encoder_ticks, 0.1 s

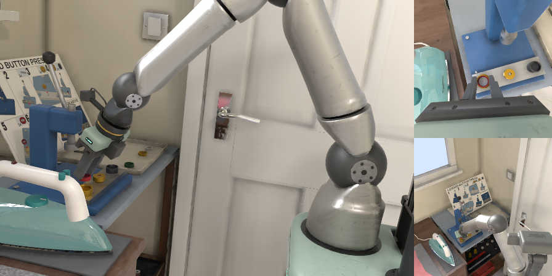R joints -10 24 -2 113 -29 17 45, 604 42 89, 48 -9 -87, -19 -98 0, 26. Torso joints 493. Base. Camera 193 852 445, 17 -95 -28, -97 -21 11
1939,2325,2024,3335,1716,2242,2561,26,493,0,0,2048

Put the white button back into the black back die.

1928,2337,2010,3339,1709,2225,2572,23,493,0,0,2048
